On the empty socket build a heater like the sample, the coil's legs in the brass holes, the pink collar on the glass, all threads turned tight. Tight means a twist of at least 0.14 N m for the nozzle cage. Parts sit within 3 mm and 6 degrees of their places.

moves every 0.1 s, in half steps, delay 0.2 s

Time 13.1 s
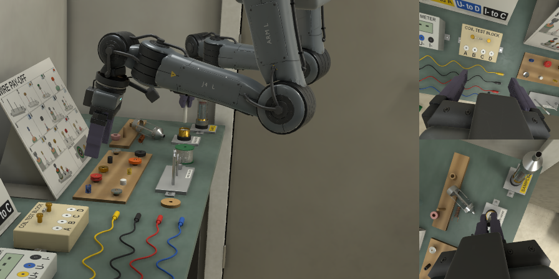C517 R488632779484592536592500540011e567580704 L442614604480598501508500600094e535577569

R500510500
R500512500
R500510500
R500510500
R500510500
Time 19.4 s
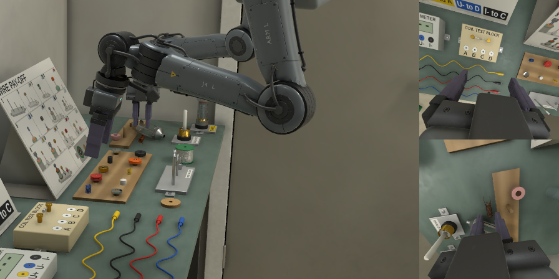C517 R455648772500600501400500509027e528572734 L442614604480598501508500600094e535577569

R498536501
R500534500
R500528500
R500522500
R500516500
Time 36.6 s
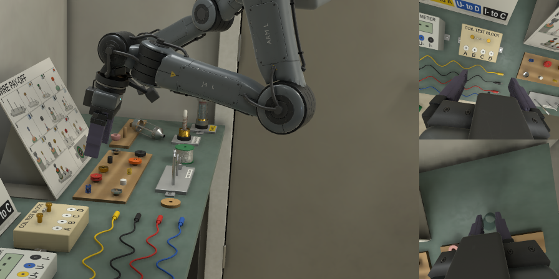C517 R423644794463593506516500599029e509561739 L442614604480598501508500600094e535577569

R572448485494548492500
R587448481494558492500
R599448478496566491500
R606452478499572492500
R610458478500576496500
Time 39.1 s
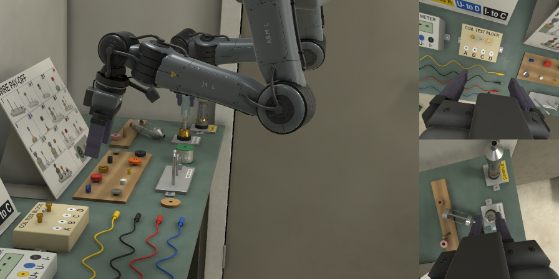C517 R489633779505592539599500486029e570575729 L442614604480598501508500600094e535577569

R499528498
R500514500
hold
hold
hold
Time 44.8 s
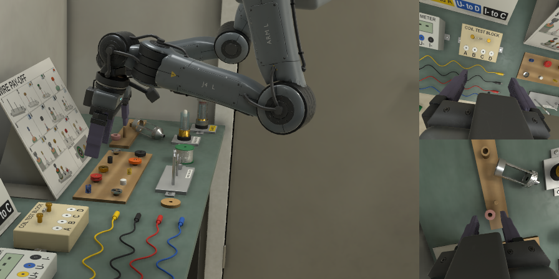C517 R436645765504596529599500486050e518572725 L442614604480598501508500600094e535577569

R500526500
R501536497
R501538497
R500534500
R499522503
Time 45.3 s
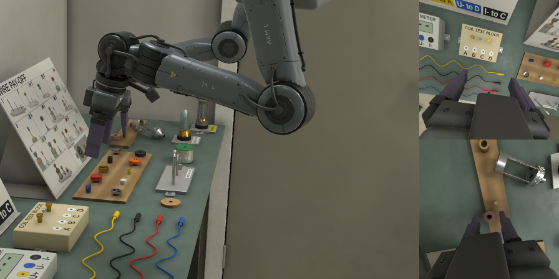C517 R436653764505596529599500486046e515572724 L442614604480598501508500600094e535577569

R500512500
hold
hold
hold
R500500500500500500477
hold
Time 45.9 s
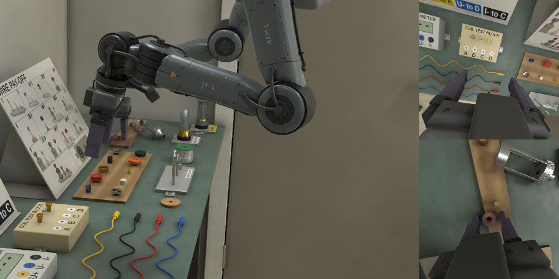C517 R436656765504595529599500486046e514571723 L442614604480598501508500600094e535577569

hold
hold
hold
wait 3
R500488500500500500490
R503474501
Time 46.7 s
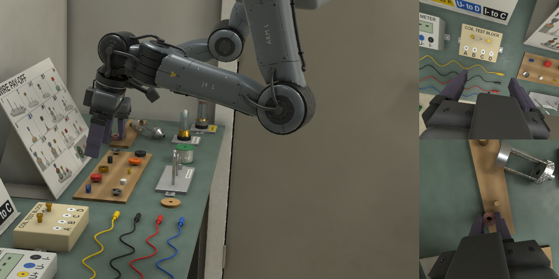C517 R436656764504595529599500486029e514571723 L442614604480598501508500600094e535577569

R515456505500496500500
R532442509500490500500
R556434516498484501500
R576434523497478499500
R591438525499474498500
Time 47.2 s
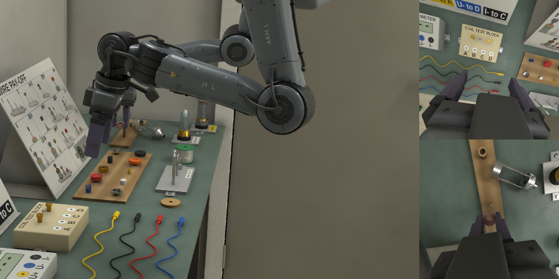C517 R443643766501596529600501493029e528576726 L442614604480598501508500600094e535577569

R595444526499470498500
R599454526500468500500
R604464526500468500500
R607476527500468500500
R600488528502470499500
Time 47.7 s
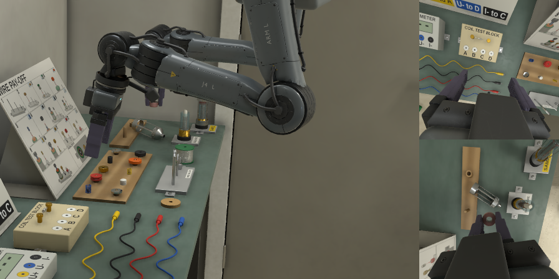C517 R470628773493596528598501522029e556580720 L442614604480598501508500600094e535577569

R578498522502478499500
R552502515502486499500
R525502507502492499500
R508500503
hold
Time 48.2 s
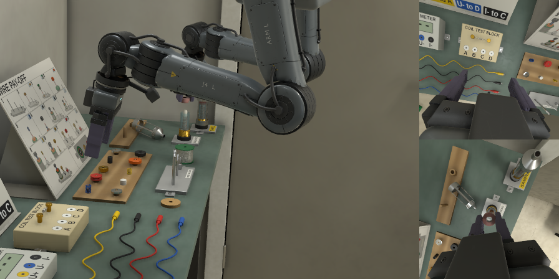C517 R488627777488596527592500540029e564581705 L442614604480598501508500600094e535577569

hold
R499508498
R499516498
R500520500
R500522500
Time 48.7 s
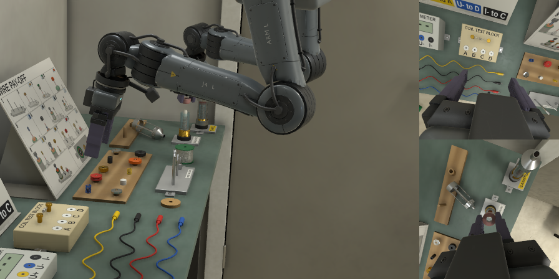C517 R488628778488596527592500540029e565581705 L442614604480598501508500600094e535577569

R499520498
R499516498
R500512500e505498507
R500508500
hold
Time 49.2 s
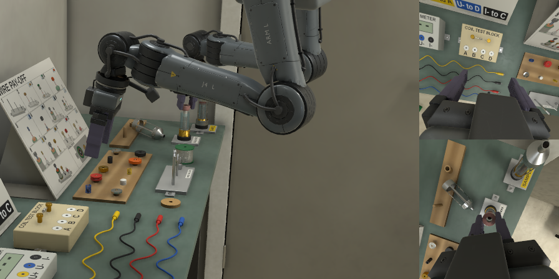C517 R488633777488596527592500540029e565581706 L442614604480598501508500600094e535577569

hold
hold
R501500502
R501502502
R500506500
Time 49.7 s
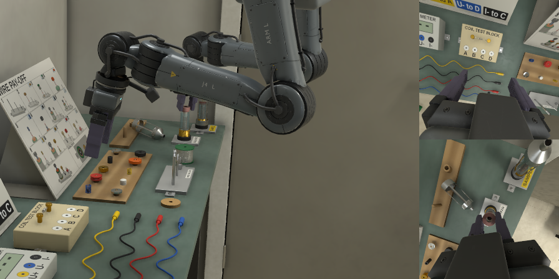C517 R488634778488596527592500540029e566581706 L442614604480598501508500600094e535577569

R499508498
R500508500
R500510500
R500510500
R500508500
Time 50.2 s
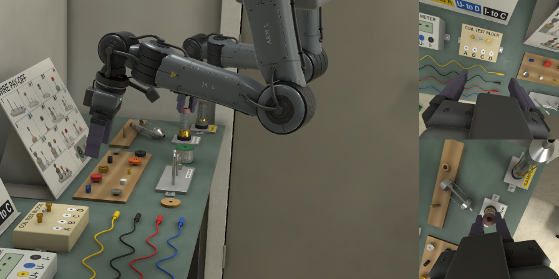C517 R488636777488596527592500540029e566581707 L442614604480598501508500600094e535577569

R500508500
hold
hold
R500500500
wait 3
R500500500500500500521
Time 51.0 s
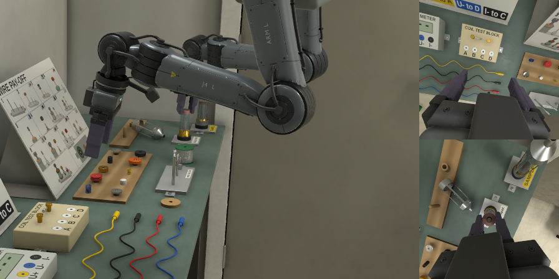C517 R488636778488596527592500540029e566581707 L442614604480598501508500600094e535577569

hold
hold
hold
hold
hold
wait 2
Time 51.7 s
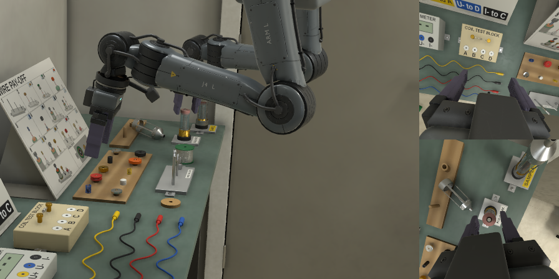C517 R488636778488596527592500540050e566581707 L442614604480598501508500600094e535577569

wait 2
R500494500
R498486501500498500507
R489472500500492500500
R477462501497484499510
R451476503497466497500
R431502505496450495500
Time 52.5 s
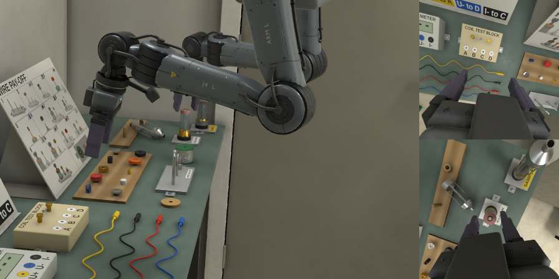C517 R487632778487596526590500544059e562581706 L442614604480598501508500600094e535577569

R426536505496448495500
R434558503495452498500
R455556501497464499500
R474540500500480500500
R489520500500492500500
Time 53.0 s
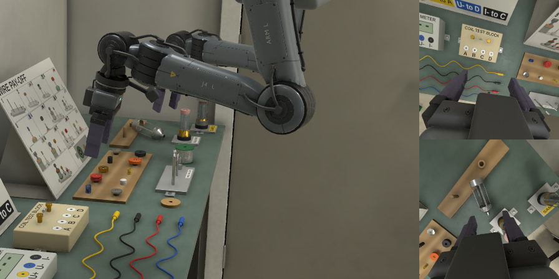C517 R468640779481597515561500579060e546581712 L442614604480598501508500600094e535577569

R498506501
hold
hold
R500508500500500500496
R500520500
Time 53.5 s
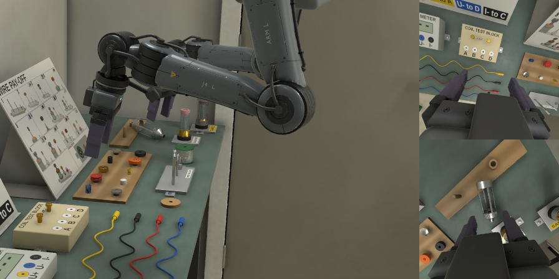C517 R467643779481597514558500582060e545581713 L442614604480598501508500600094e535577569

R500536500
R501548502
R500550500
R500546500
R500532500
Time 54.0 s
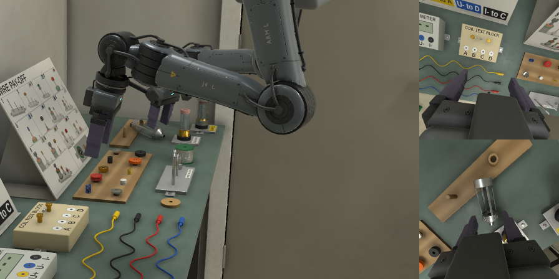C517 R467652779481597514558500582056e546581717 L442614604480598501508500600094e535577569

R500516500
hold
hold
R500500500
hold
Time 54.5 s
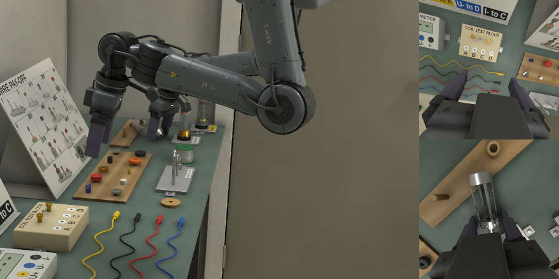C517 R467658779481597514558500582056e546580718 L442614604480598501508500600094e535577569

R500500500500500500473
hold
hold
hold
hold
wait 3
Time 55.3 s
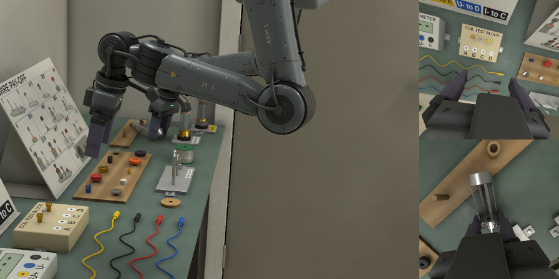C517 R467658779481597514558500582040e546580718 L442614604480598501508500600094e535577569

R500492500
R500480500
R500466500
R500458500
R500464500
R500476500
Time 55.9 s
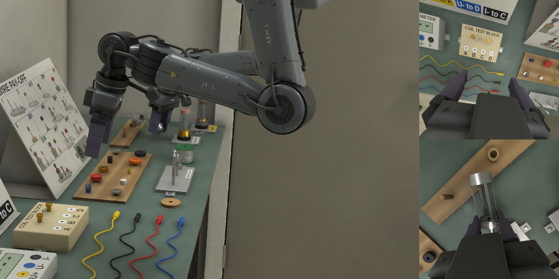C517 R467651779480597514558500582040e546581716 L442614604480598501508500600094e535577569

hold
R500498500
hold
hold
R500496500 L500496500
R500484500e500484500 L500486500e500486500
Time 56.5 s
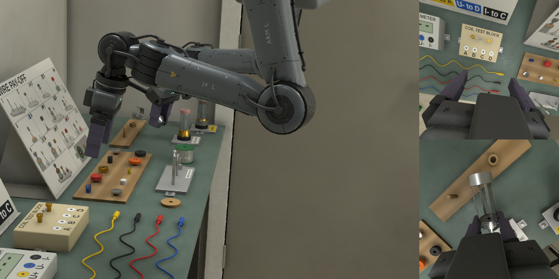C517 R467648779481597514558500582040e546581715 L442614604480598501508500600094e535577569

R500470500e501468502 L500472500e500468500
R498458501e500460500 L500458500e500460500
R500450500e498460496 L500450500e498460501
R500450500e499460498 L500452500e498460501
R500458500e500460500 L498460501e500460500
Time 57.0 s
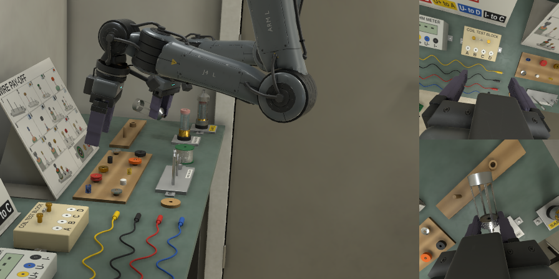C517 R467638779481597514558500582040e546573715 L442605604480598501508500600094e535569569

R501460502e500460500 L500460500e500460500
R500462500e500460500 L500462500e500460500
R500460500e500460500 L500462500e500460500
R500460500e500460500 L500460500e500460500
R500462500e501460502 L500462500e500460500
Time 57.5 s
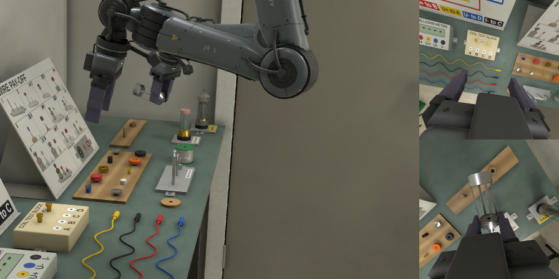C517 R467627779481597514558500582040e546562715 L442594604480598501507500600094e535558569

R500472500e500460504 L500470500e502460499
R500484500e500472504 L500484500e502470499
hold
R500500500
hold
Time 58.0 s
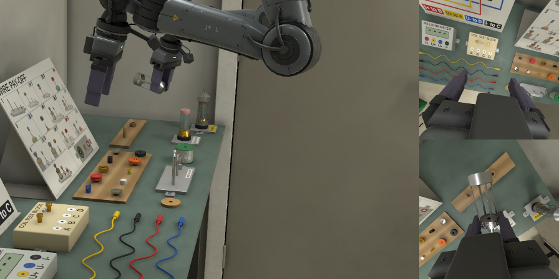C517 R467621779481597514558500582040e546553715 L442587604480598501508500600094e535549569

hold
R500498500500498500500
R504496498505488502500
R510494498513472505500
R519494499523454508500
R523492499530438509500
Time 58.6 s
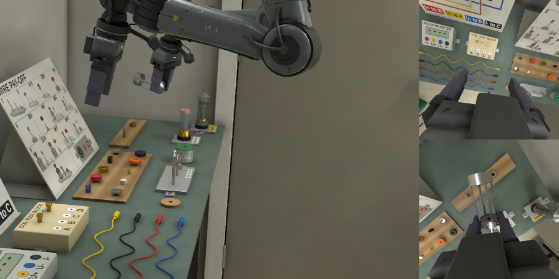C517 R467620779478596516552498585040e550554715 L442587604480598501508500600094e535550569

R524490496536430509500 L501500502
R524488495541430509500
R524490495544432508500
R524490495547432504500e589458543
R524488495553436502500
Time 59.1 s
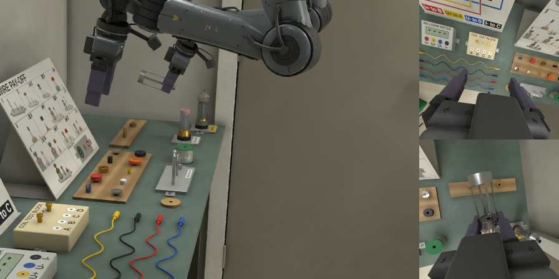C517 R474618778458587527495468595040e576547725 L442587604480598501508500600094e535550569

R524488495555440501500
R526488496558442500500
R524488496562444498500
R526488494564448497500
R526488494566452497500
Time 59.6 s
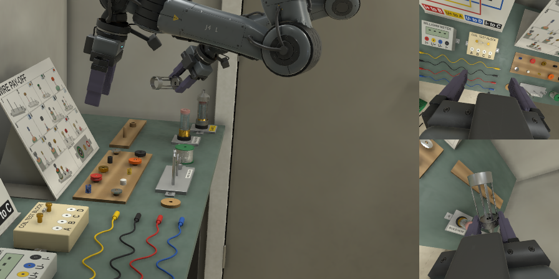C517 R481615776438569537449429548040e594535735 L442587604480598501508500600094e535550569

R526486496569456493500
R526486496572458492500
R526486496575462493500
R527488493575466493500e505500491
R527488493576472490500
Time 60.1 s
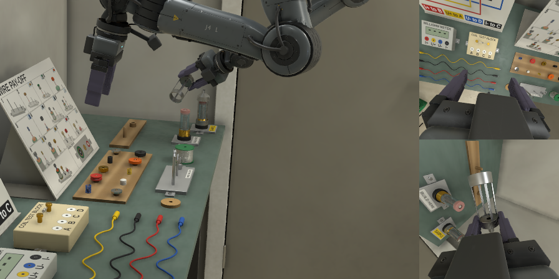C517 R489611774422543545439429463040e599530738 L442587604480598501508500600094e535550569

R527486493578476489500
R526486494578480489500
R526488494573484489500
R519490494557488492500
R512492497537492495500
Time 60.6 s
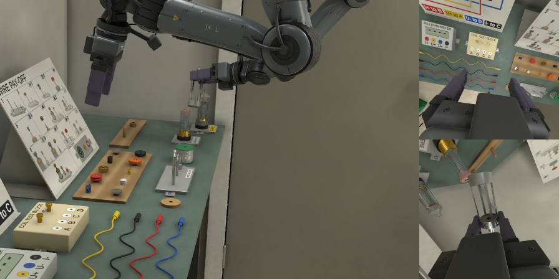C517 R496607773415519549448477418040e597532735 L442587604480598501508500600094e535550569

R506496500519498499500
R502500499506500500500
hold
hold
R490502506
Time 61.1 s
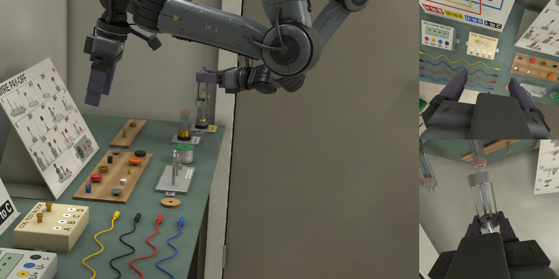C517 R498606772413510549451500413040e596534734 L442587604480598501508500600094e535550569

R481506512
R466510518
R457514522
R457514522
R466514518
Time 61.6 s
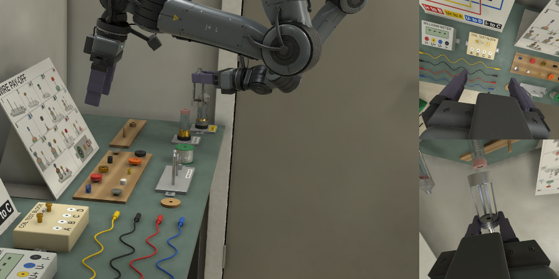C517 R493608775413510549451500413040e591537735 L442587604480598501508500600094e535550569

R479516513
R490522506
R497532499
R499540498
R500548500
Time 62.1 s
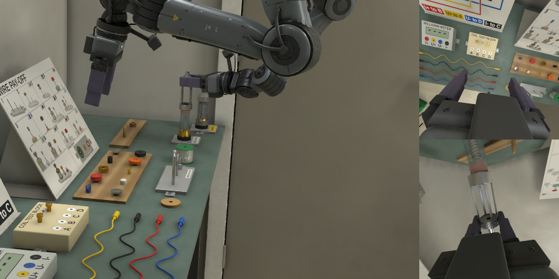C517 R486613779413510549451500413040e583542733 L442587604480598501508500600094e535550569

R501550502
R500540500
R500526500
R501512502
hold
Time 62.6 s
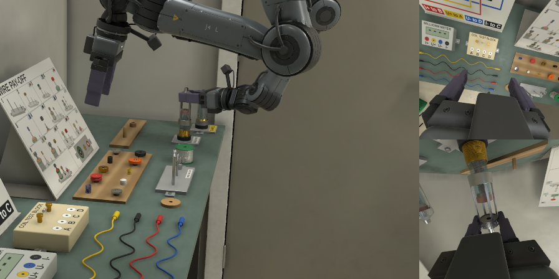C517 R486625778413510548451500413040e573548727 L442587604480598501508500600094e535550569

R500500500
hold
hold
R500502500
R502504499
hold
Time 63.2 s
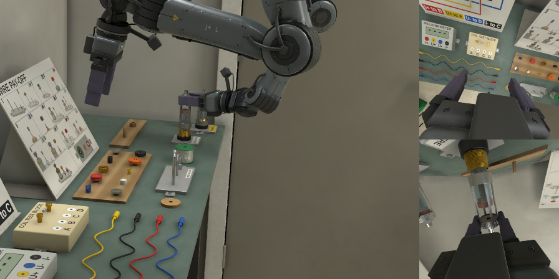C517 R486627778413510549451500413040e572548726 L442587604480598501508500600094e535550569

R500502500
hold
hold
hold
hold
R500502500
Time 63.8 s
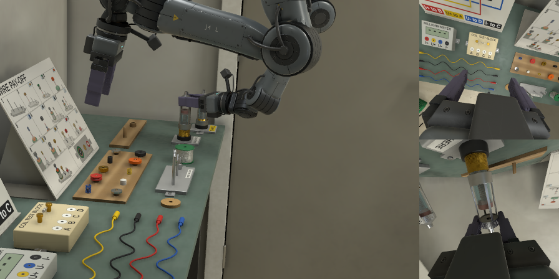C517 R486627778413510549451500413040e571549726 L442587604480598501508500600094e535550569

R500506500
R500508500
R500508500
R500510500
R497510499
R499510498
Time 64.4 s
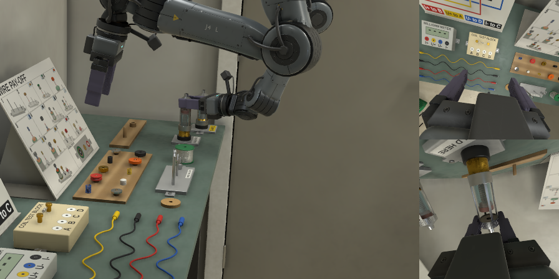C517 R486629778413510549451500413040e568550725 L442587604480598501508500600094e535550569

R500508500
R500508500
R500510500
R500510500
hold
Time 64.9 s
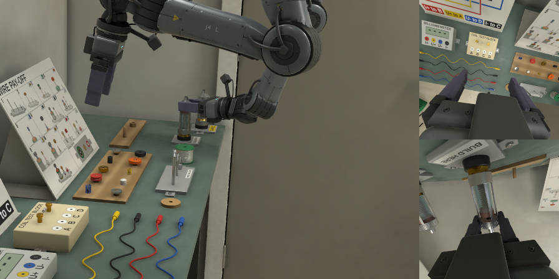C517 R486632778413510549451500413040e564551723 L442587604480598501508500600094e535550569

R499500498500500500500
hold
hold
hold
hold
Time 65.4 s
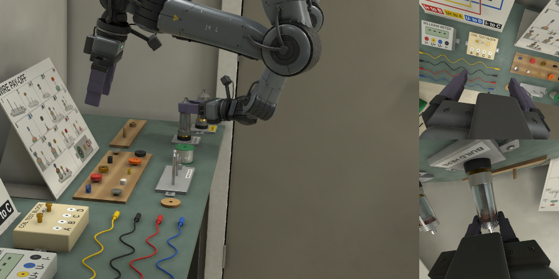C517 R486632778413510549451500413040e563551723 L442587604480598501508500600094e535550569

hold
R500500500500500500514
hold
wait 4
R500500500
hold
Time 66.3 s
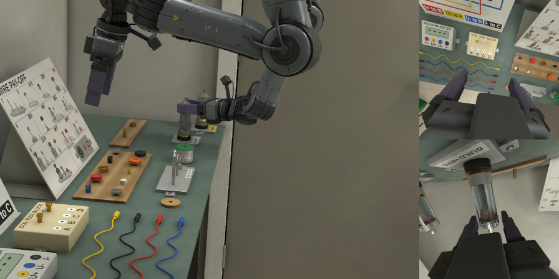C517 R486632778413510549451500413054e563551723 L442587604480598501508500600094e535550569

hold
R498502501494500492500
R497502503488500481500
R502502506483500468500
R503506501476500458497
R501508497474498452500
R498508496473498451500
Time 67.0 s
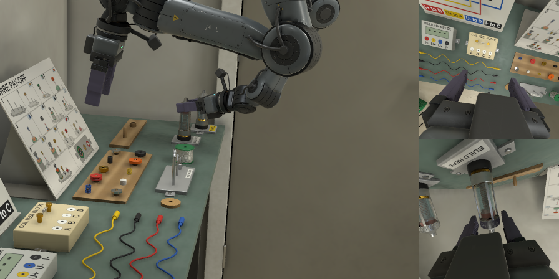C517 R486633779419535546451499413054e579542736 L442587604480598501508500600094e535550569

R500506496472500449500
R503506497472500449500
R502506499472498449500
R503504501470500449500e466476544
R503504501472500449500
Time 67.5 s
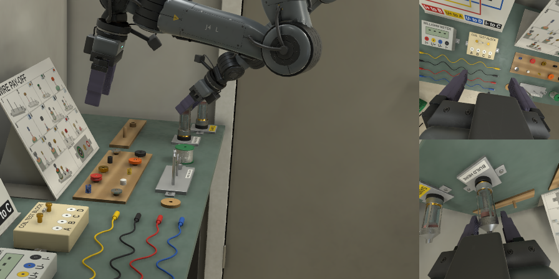C517 R487635777446579529452500413051e581528756 L442587604480598501508500600094e535550569

R504506498472500449500
R504504500473502451500
R504502500474502452500
R503500497478500463500
R500500494484500476500
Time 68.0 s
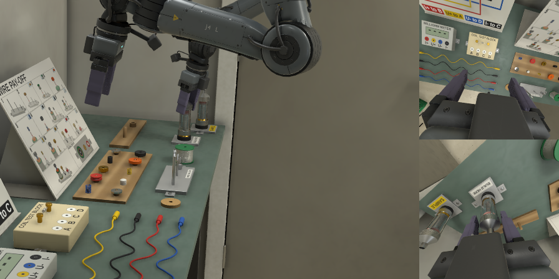C517 R489636778489599507451501413051e561530761 L442587604480598501508500600094e535550569

R500502496490502487500
hold
hold
hold
hold
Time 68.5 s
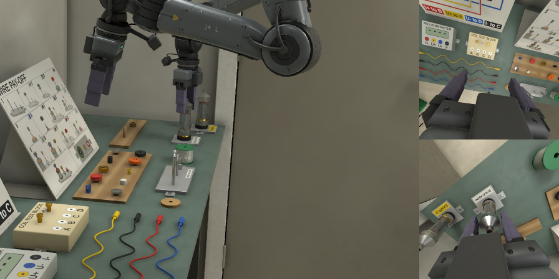C517 R489636777501600499451500413051e552531761 L442587604480598501508500600094e535550569

R497500499500500500480
hold
hold
hold
hold
hold
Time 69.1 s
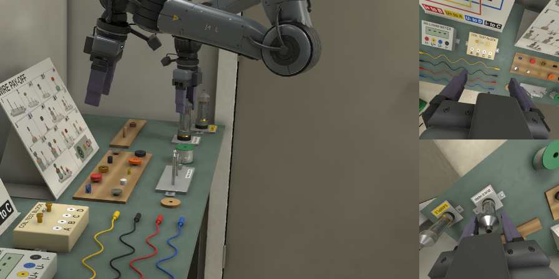C517 R488636777501600499451500413041e552531761 L442587604480598501508500600094e535550569

R499500498500508500500
R499500498500544500500
R499500498500584500500
R499500498500602500500e510528466
R499500498500604500500
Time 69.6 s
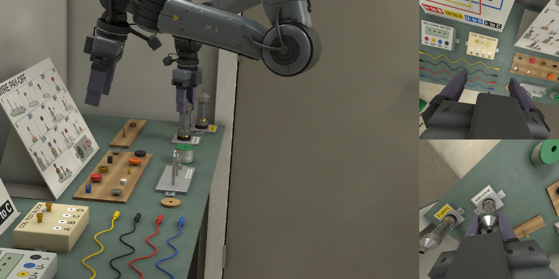C517 R488636777501600499432500427040e553533758 L442587604480598501508500600094e535550569

R499500498500604500500
R499500498500604500500
R499500498500606500500e501532456
R499500498500606500500
R499500498500604500500
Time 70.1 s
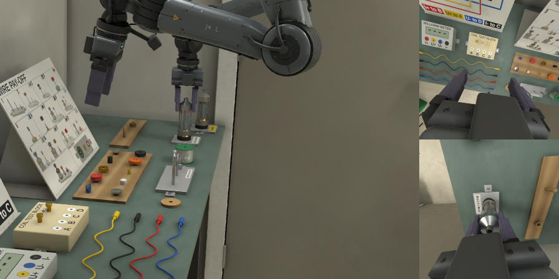C517 R488636777500600500402500518040e554541748 L442587604480598501508500600094e535550569

R499500498500604500500
R499500498500606500500e489528442
R499500498500606500500
R499500498500604500500
R499500498500604500500
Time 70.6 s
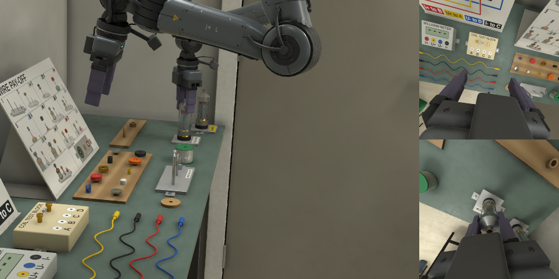C517 R488636777500600500463500593040e553549734 L442587604480598501508500600094e535550569

R499500498498606501500
R499500498498606501500
R499500498498604501500
R499500498498604501500
R499500498498606501500
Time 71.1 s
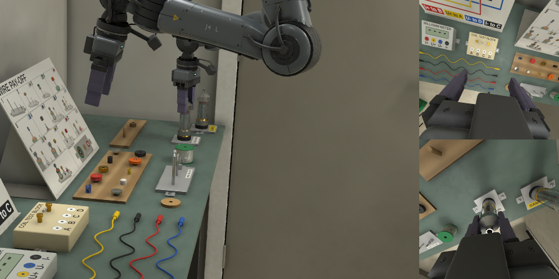C517 R488636777500600500559499581040e549553720 L442587604480598501508500600094e535550569

R499500498498606501500
R499500498498604501500
R499500498500604500500
R499500498500606500500
R499500498500606500500
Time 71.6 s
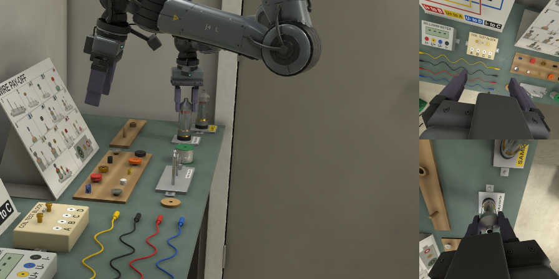C517 R488636777501600499600499494040e544554711 L442587604480598501508500600094e535550569

R499500498500604500500
R499500498500604500500
R499500498500606500500
R499500498500606500500
R500498500500604500500e465494493
